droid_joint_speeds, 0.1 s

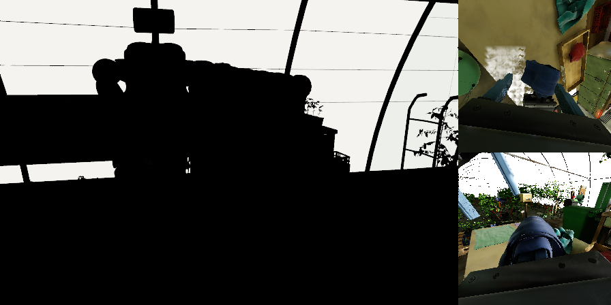R joints 0 -5 -10 121 60 -55 113, 667 48 990, 56 83 0, 80 -54 26, 4. L joints 80 53 -88 135 60 -72 -39, 614 114 1051, 38 -26 -89, 74 -50 46, 86. Torso joints 754. Base. Camera 1862 -8 1282, -95 22 -23, 22 98 1

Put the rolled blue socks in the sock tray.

[-0.01, 0.00, 0.00, -0.01, 0.01, 0.01, -0.02, 0.99, 0.04, -0.11, -0.01, -0.16, -0.02, 0.08, -0.03, 0.18, 0.009, 0.000, 0.000, 0.00]
